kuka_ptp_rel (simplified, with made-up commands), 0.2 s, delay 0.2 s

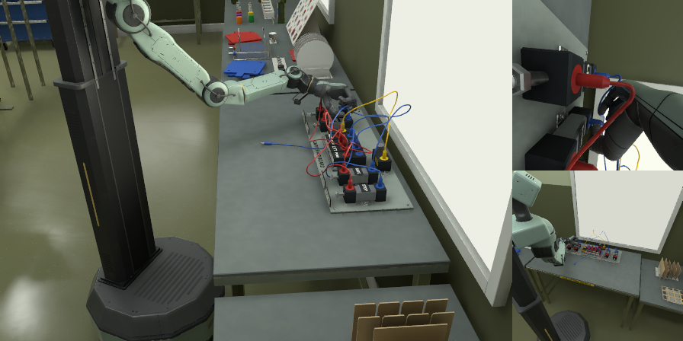R joints -53 33 60 -60 -51 3, 667 483 68, 72 -45 -53, 58 80 12, 11, tips 22 36 128, 23 80 130, 8 53 89, -13 49 79. Torso joints 635. Base. Camera 1142 -1300 906, -38 77 -51, 91 42 -4

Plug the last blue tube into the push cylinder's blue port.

PTP_REL {A1 0.85, A2 -4.08, A3 9.84, A4 4.17, A5 1.56, A6 -3.72}
GRIP(1.9)
SET_thumb({thumb_x 0.4, thumb_y 2.5, thumb_z -0.6})
SET_index({index_x 0.3, index_y -2.0, index_z -1.7})
SET_middle({middle_x 0.1, middle_y -0.2, middle_z -0.6})
SET_ring({ring_x 0.0, ring_y 0.0, ring_z -1.2})
